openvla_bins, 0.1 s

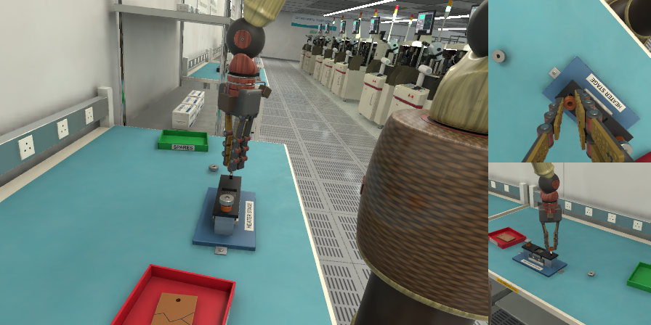R -29 -6 769, -12 91 39, 70 36 -62, 19. Camera 1257, 11 -92 -38

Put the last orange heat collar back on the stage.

128 130 129 128 128 128 28
